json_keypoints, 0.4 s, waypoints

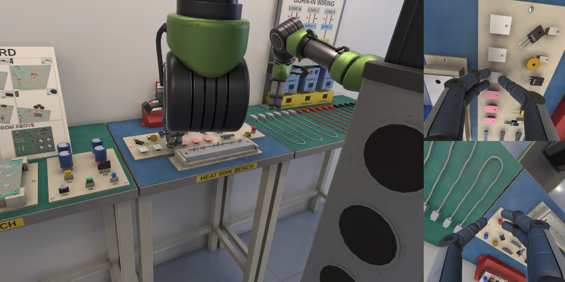R 447 -253 112, 0 0 -100, -71 71 0, 23, tips 0 -21 145, 12 20 146, -12 20 146. L 473 110 26, 0 0 -100, 100 0 0, 12, tips 0 15 146, 12 -15 147, -12 -14 147. Base. Camera -227 386 392, 77 -46 -43, -48 -87 7
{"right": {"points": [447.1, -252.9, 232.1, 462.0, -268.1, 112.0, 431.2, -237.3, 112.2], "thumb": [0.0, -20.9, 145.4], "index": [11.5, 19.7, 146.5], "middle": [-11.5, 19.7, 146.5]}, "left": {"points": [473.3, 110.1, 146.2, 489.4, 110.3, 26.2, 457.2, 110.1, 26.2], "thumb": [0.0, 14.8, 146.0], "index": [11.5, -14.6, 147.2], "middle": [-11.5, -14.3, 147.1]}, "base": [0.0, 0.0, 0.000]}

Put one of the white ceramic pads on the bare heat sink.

{"right": {"points": [447.0, -252.9, 232.2, 461.9, -268.2, 112.2, 430.9, -237.2, 112.3], "thumb": [0.0, -21.2, 145.5], "index": [11.5, 19.5, 146.0], "middle": [-11.5, 19.5, 146.0]}, "left": {"points": [473.9, 109.8, 150.5, 483.9, 109.9, 30.5, 463.9, 109.9, 30.5], "thumb": [0.0, 8.9, 143.8], "index": [11.5, -9.1, 145.0], "middle": [-11.5, -10.4, 145.3]}, "base": [0.1, 0.0, 0.000]}
